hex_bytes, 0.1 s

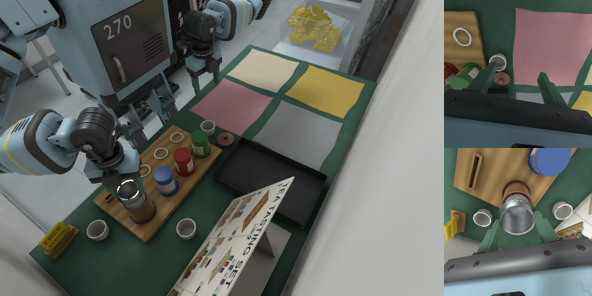R -264 577 327, 2 100 -8, 99 -1 14, 56. L -75 565 721, 1 100 0, 73 -1 68, 75. Base. Camera 729, -3 78 62, 100 4 0

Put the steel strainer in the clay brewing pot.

8027FE819800800800868800800800800800800513800800800
